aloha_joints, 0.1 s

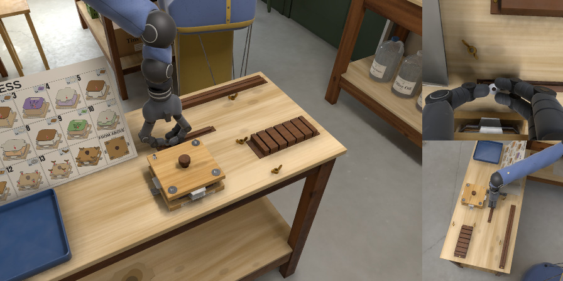R joints 114 39 -124 99 -69 15 42, 803 -287 875, 0 0 -100, -25 97 0, 8, tips 0 -17 158, 15 13 160, -15 15 160. Torso joints 603. Base. Camera 1572 -300 1626, -70 14 -70, 20 98 0
[1.984, 0.674, -2.166, 1.720, -1.204, 0.261, 0.742, 0.05, 0.000, -0.017, 0.158, 0.015, 0.013, 0.160, -0.015, 0.015, 0.160, 0.603, 0.000, 0.000, 0.000]

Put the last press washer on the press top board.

[2.010, 0.671, -2.173, 1.717, -1.211, 0.283, 0.738, 0.00, 0.000, -0.014, 0.157, 0.015, 0.011, 0.159, -0.015, 0.012, 0.159, 0.603, 0.000, 0.000, 0.000]
